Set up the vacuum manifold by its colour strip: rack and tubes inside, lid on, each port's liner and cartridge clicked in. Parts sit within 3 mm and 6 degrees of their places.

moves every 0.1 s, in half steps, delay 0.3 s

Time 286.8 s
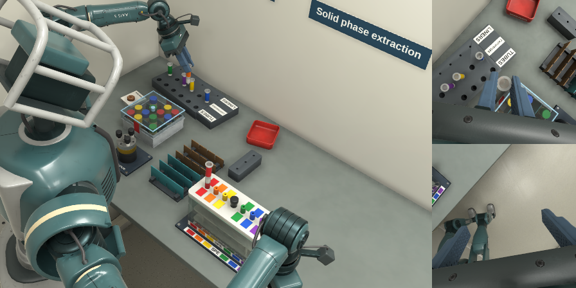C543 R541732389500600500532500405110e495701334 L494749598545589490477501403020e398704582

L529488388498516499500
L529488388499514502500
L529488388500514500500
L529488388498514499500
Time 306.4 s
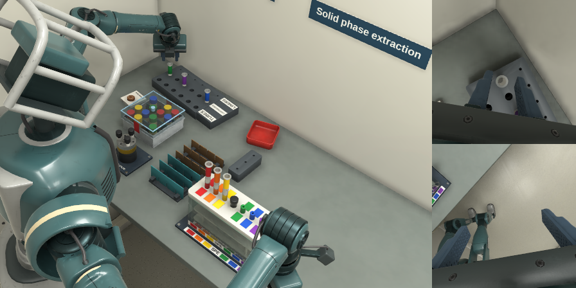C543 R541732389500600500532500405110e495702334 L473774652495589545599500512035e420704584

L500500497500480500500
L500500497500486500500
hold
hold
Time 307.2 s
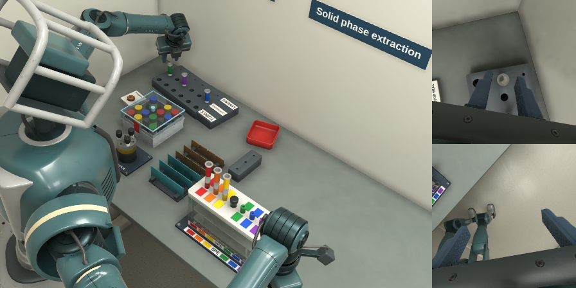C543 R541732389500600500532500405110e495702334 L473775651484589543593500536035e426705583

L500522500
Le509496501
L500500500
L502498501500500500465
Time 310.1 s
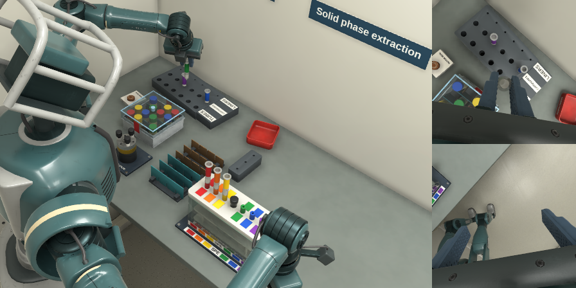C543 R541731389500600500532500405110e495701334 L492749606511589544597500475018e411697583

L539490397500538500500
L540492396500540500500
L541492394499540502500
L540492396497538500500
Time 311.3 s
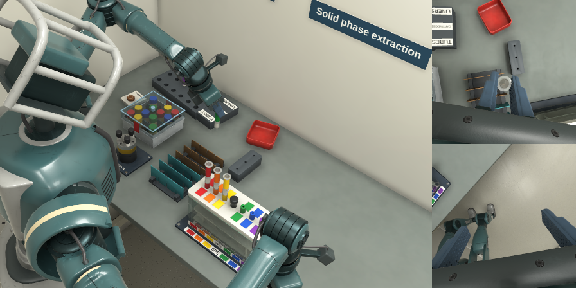C543 R541731389500600500532500405110e495701334 L518743540541589521545500411018e437684577

L536490395498540499500e559488459
L536490395498540499500e560490454
L536490395500538500500
L535492392499538502500
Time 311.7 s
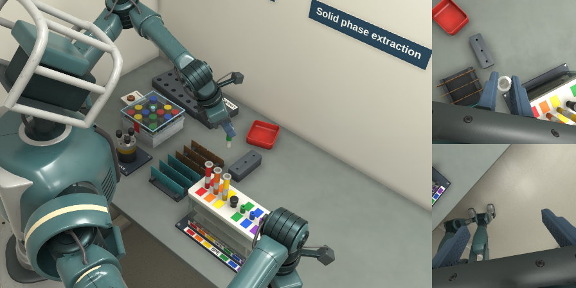C543 R541732389500600500532500405110e495701334 L527741515545589507514501401018e454680567

L534490397498540499500
L528492409498540499500
L521494419498538499500
L507500421500526500500e533500457
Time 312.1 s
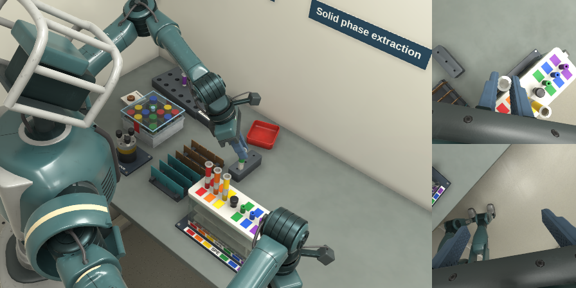C543 R541732388500600500532500405110e495701334 L534739496544589496490500401018e464679559

L495504418500514500500e531494453
L485510435500506500500e523492460
L481512457
L486508482
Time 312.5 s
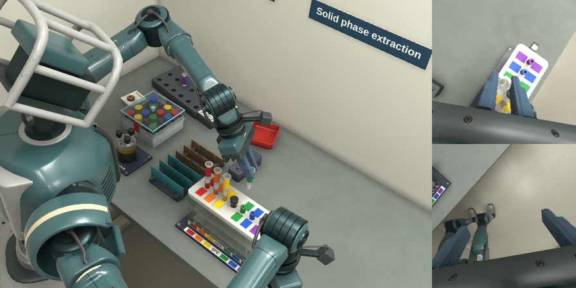C543 R541732389500600500532500405110e495701334 L537738478542589485467500406018e473681550

hold
L500500500
hold
hold
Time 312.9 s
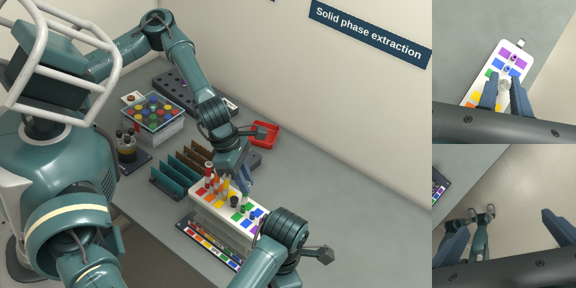C543 R541732389500600500532500405110e495701334 L535740470542589484465500406018e476680543

L500508500501500498500
L501516498
L501522498
L500524500
L500526500
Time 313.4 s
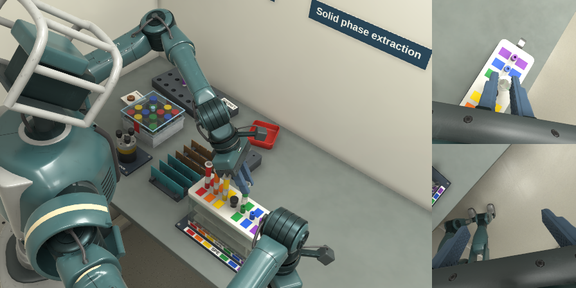C543 R541732389500600500532500405110e495701334 L535741470543589485465501406018e476680543

L500532500502500501500
L500532500
hold
hold
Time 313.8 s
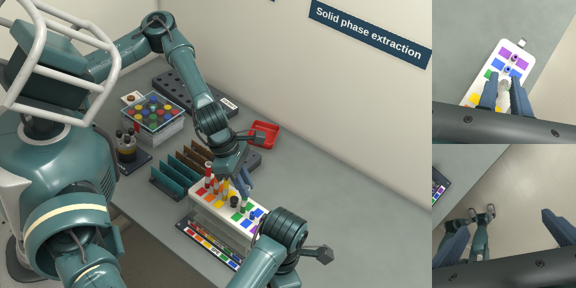C543 R541731389500600500532500405110e495701334 L535744470545588485465501406018e477681543

L499512502
L499504502
L499500502
L499500502500500503514
hold
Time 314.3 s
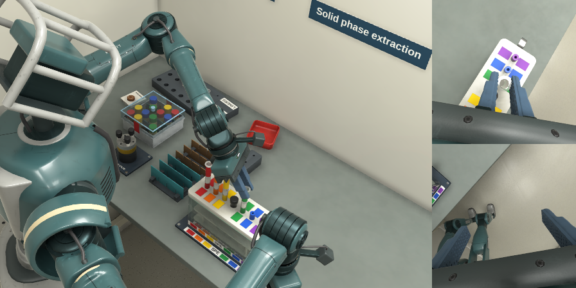C543 R541732388500600500532500405110e495701334 L535744470545588485465502406018e477682543

hold
hold
L500498500
L500484500
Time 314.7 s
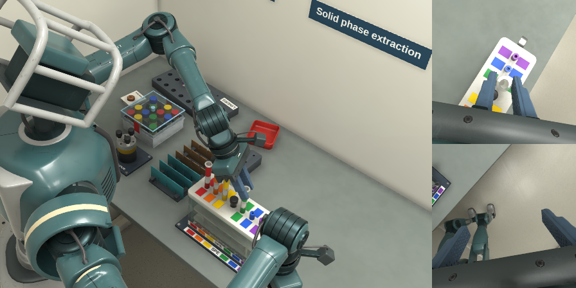C543 R541731389500600500532500405110e495701334 L535745470543589485465501406028e477682543

L500468503
L498448516
L494440533
L488464565502500501500
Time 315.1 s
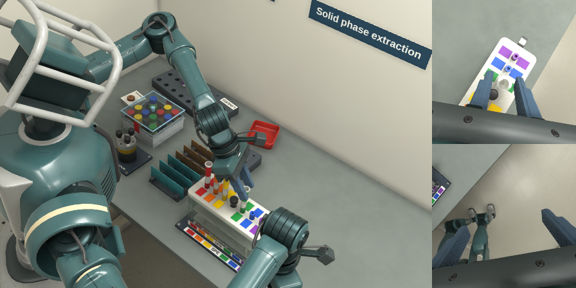C543 R541731389500600500532500405110e495701334 L535743470543589485465501406032e477681543

L485500593502502504500
L485524607e446518572
L484528604502500504500
L482526605502500504500
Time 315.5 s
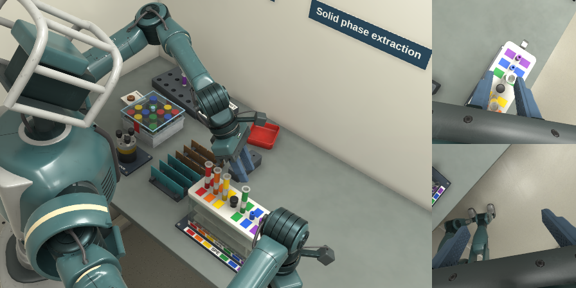C543 R541732388500600500532500405110e495701334 L534733477543589485465501406032e472678549

L483524603502502504500
L483526606503502507500
L483526606
L483526606502500504500e435522542
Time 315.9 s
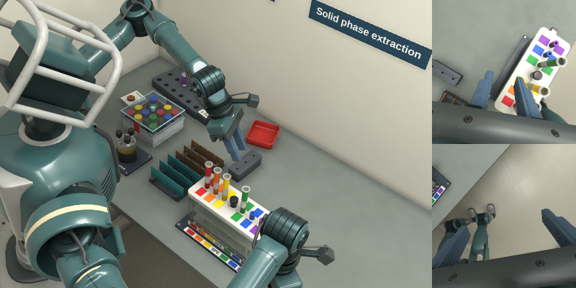C543 R541732388500600500532500405110e495702334 L530738499540591486464501407032e460683564

L482526608502500504500
L483522606502502504500
L483524606504502505500
L483524606
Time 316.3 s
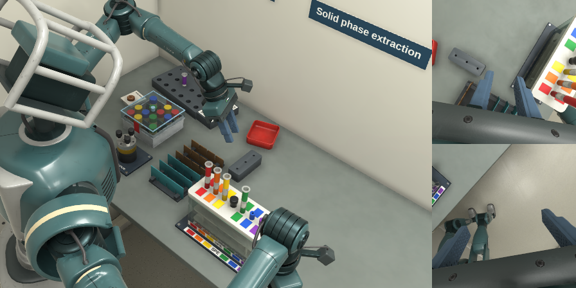C543 R541732389500600500532500405110e495702334 L525744521537592486463501407032e446689574

L483526603502500504500
L484526604501500506500e462512512
L484524604501502506500
L484524604502502504500
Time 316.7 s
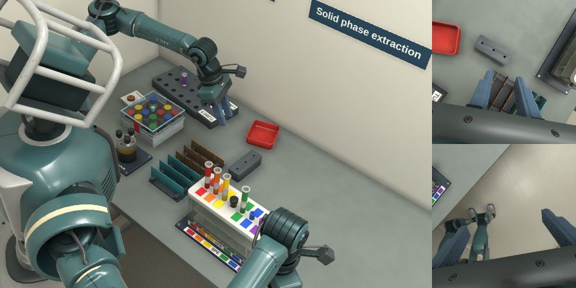C543 R541732389500600500532500405110e495702334 L521750546533593487462501407032e432696581

L480526606504500505500
L482524605
L483524606502502504500
L483524606502502504500
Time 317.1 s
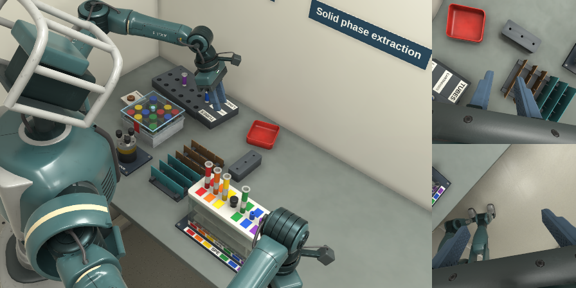C543 R541732388500600500532500405110e495701334 L517754565530594487461500408032e427698582

L483526603502502504500
L483526603502500504500
L484528602502500504500
L486542591502502504500e530510492
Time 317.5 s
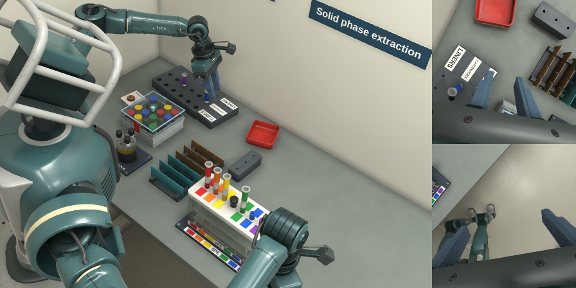C543 R541732389500600500532500405110e495701334 L513759588527595488460500408032e425701583

L489556573502502504500
L493552544
L496542519
L499520504
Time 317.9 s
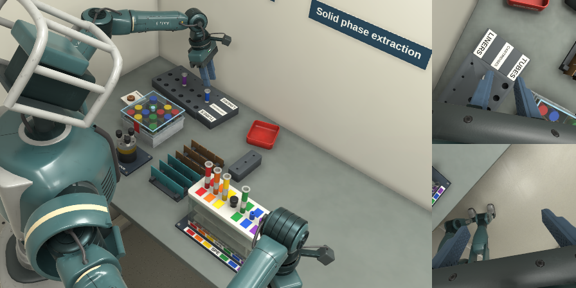C543 R541732389500600500532500405110e495701334 L509766609524596488460499409032e429703582

hold
L503500500
hold
L500500500
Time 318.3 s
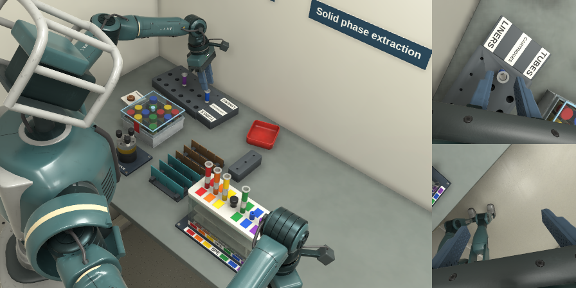C543 R541732389500600500532500405110e495701334 L508775615523597489459500409032e433707581

L500502500
L500514500
L501530498
L501538498
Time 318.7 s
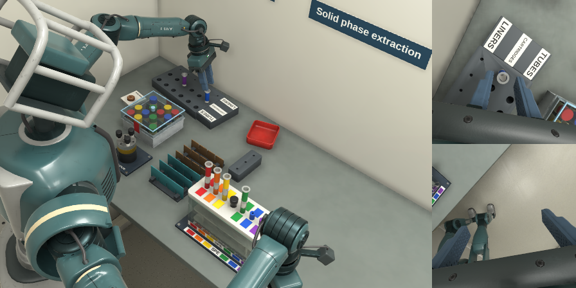C543 R541732389500600500532500405110e495701334 L508775614524597489459500409032e433707581

L500536500
L500522500
hold
hold
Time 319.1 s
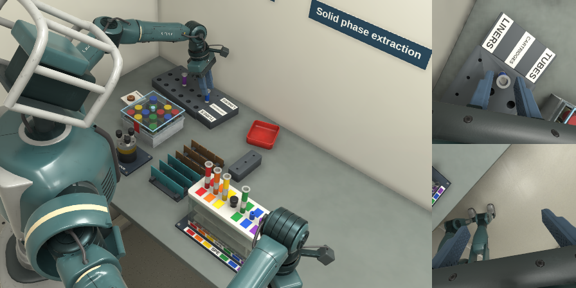C543 R541732389500600500532500405110e495701334 L509781614524597489459500409032e434709581

L499500502500502500468
hold
L500500500500500500500
hold
L500498500
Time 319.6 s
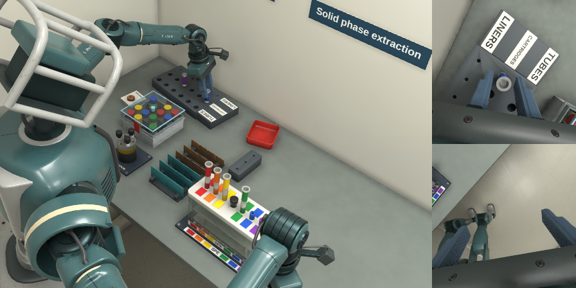C543 R541732389500600500532500405110e495701334 L509782614524597489459500409029e435710581

L500484500
L500462500
L500428500
L501404496
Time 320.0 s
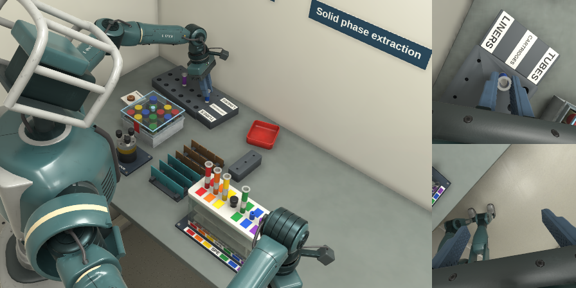C543 R541732389500600500532500405110e495701334 L509782614524597489459500409018e435710581

L505394479
L510402455
L518428427500504500500
L523454403500508500500e490472500
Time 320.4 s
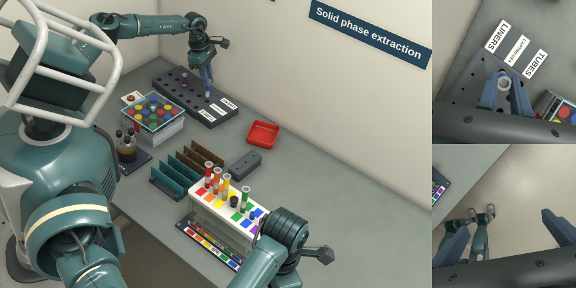C543 R541732389500600500532500405110e495701334 L509769614524597489459500409018e432705582

L525474393500508500500
L527482387500508500500
L529486388499506502500
L529488388499506502500
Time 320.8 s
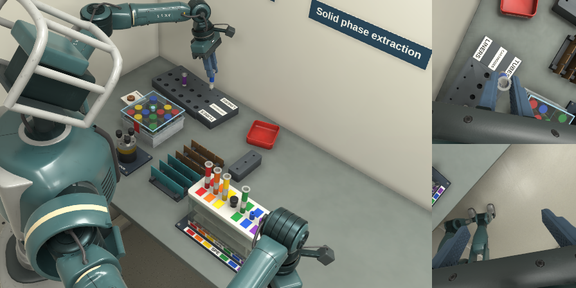C543 R541732389500600500532500405110e495701334 L512753600524597489457500410018e428699582

L527488387500506500500
L526486388498506499500
L526486388498508499500e540480485
L527486389500508500500e547476479
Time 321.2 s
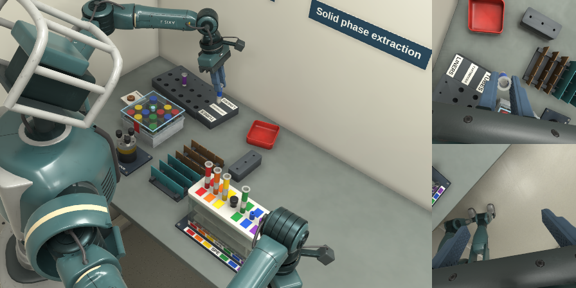C543 R541731389500600500532500405110e495702335 L518750577522597488452500412018e431696581

L527488389500506500500e552478476
L526488388497506500500
L526486388498506499500
L526488388500506500500
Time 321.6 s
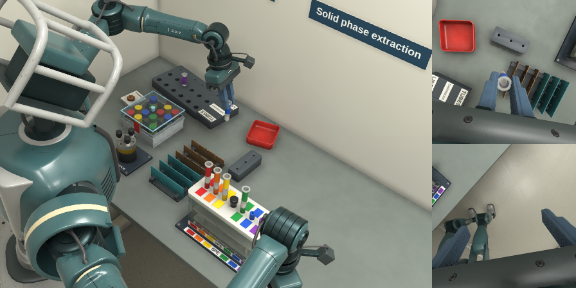C543 R541731389500600500532500405110e495701334 L524747553522597487448501415018e440692578

L527486387500506500500
L527486389500508500500
L527486389498508499500e562480444
L526488388498506499500e561482438
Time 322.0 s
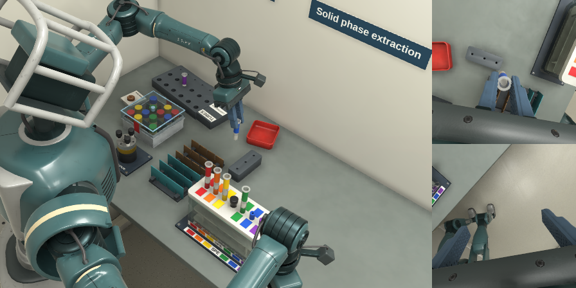C543 R541731389500600500532500405110e495701334 L530744530522597486445500417018e452688571

L526488388500506500500e558482433
L527486387500506500500
L529486388500506500500
L523488389498506499500
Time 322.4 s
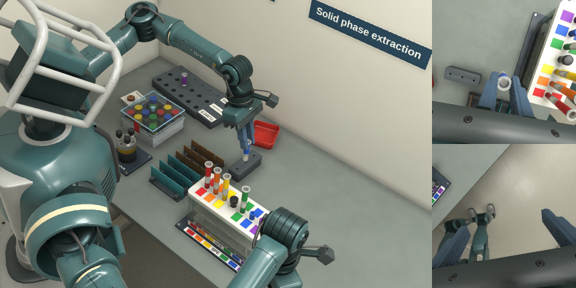C543 R541732389500600500532500405110e495701334 L537741503521597485440500420018e469684556

L510496389498506499500
L494502398498504499500
L483508424
L479510453500502500500
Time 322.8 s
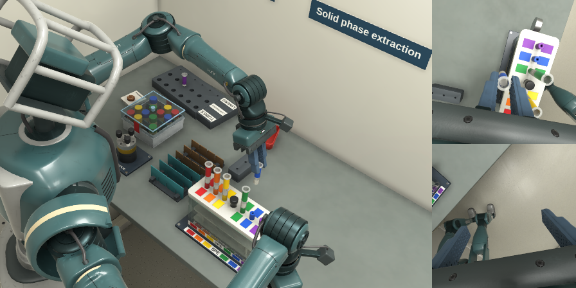C543 R541732389500600500532500405110e495701334 L543739483520597484437500422018e478683543

L487508481
hold
hold
L498506499
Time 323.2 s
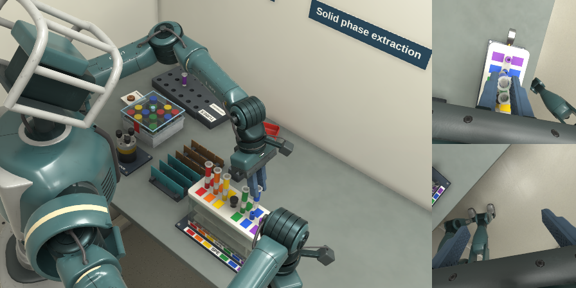C543 R541732388500600500532500405110e495701334 L540740466520597484435500424018e482682533

L498514499
L498522499
L500524500
L500526500
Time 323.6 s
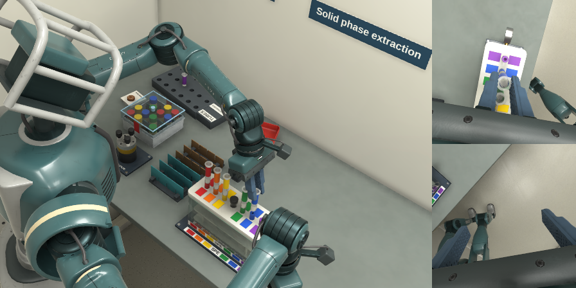C543 R541732389500600500532500405110e495701334 L540741465520597484435500424018e482682533

L500532500
L500532500
hold
hold
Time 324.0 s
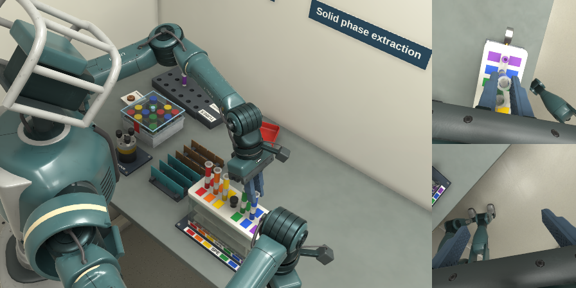C543 R541731389500600500532500405110e495701334 L540743465521596483435501424018e483684533

hold
L499512502
L499502502
hold
L499500502502500501514
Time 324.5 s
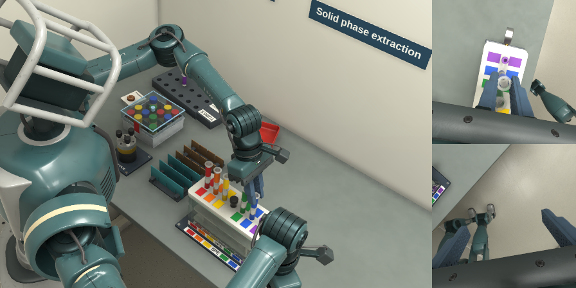C543 R541731388500600500532500405110e495701334 L540744465521596483435501424018e483684533

hold
hold
hold
L500498500
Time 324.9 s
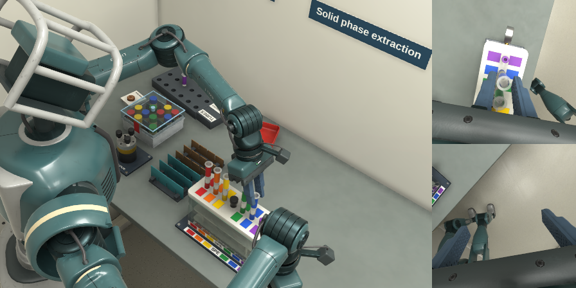C543 R541731389500600500532500405110e495701334 L540744465520597484435501424029e483684533

L500484500
L498470506
L491466533500496500500e481476526
L482474563500492500500
L476492589500490500500
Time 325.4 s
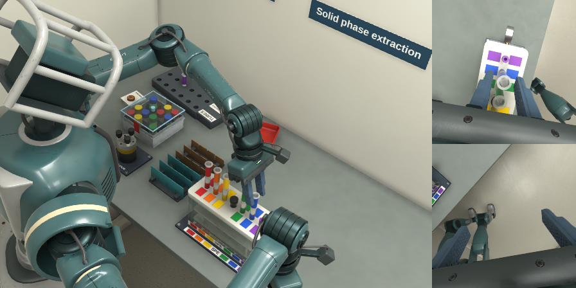C543 R541731389500600500532500405110e495701334 L540743465520597484435501424032e483683533

L472510601500490500500
L470518607500488500500
L470518607500488500500
L472518605502488501500e440508570
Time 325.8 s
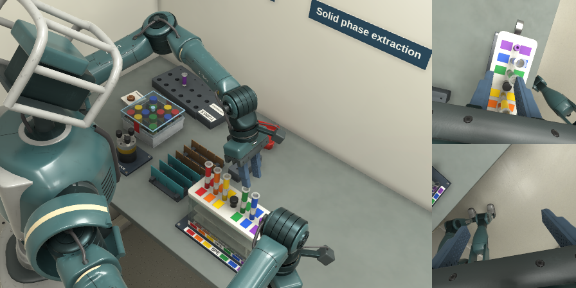C543 R541732389500600500532500405110e495701334 L536738476521597485439501421032e477680542

L472518605502488501500e437508563
L472518605500488500500e433514563
L472518605500488500500e432518557
L470520607502488501500
